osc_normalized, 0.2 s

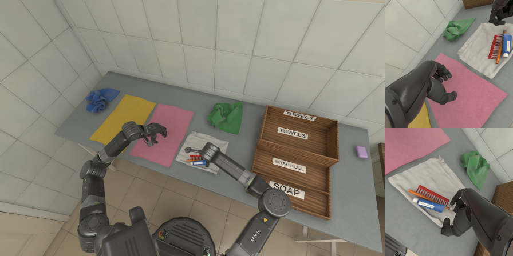R 508 -49 71, -25 -5 -97, 95 18 -25, 24, tips 16 20 106, 16 74 107, 6 44 75, -10 40 66, -22 39 60. L 525 235 124, 0 0 -100, -92 38 0, 40, tips 14 -19 124, 21 -74 126, 4 -75 126, -12 -75 122, -28 -77 109. Base. Camera 140 -170 1010, 48 24 -84, 35 -94 -7

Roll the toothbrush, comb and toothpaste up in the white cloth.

[-0.030, -0.144, 0.045, 0.032, -0.144, 0.036, 0.49, 0.000, 0.000, 0.000, 0.000, 0.008, 0.001, 0.000, 0.000, 0.000, 0.000, 0.000, 0.000, 0.000, 0.000, 0.000, 0.000, 0.000, 0.000, 0.000, 0.000, 0.000, 0.16, 0.000, 0.000, 0.000, 0.000, 0.000, 0.000, 0.000, 0.000, 0.000, 0.000, 0.000, 0.000, 0.000, 0.000, 0.000, 0.000, 0.000, 0.000]
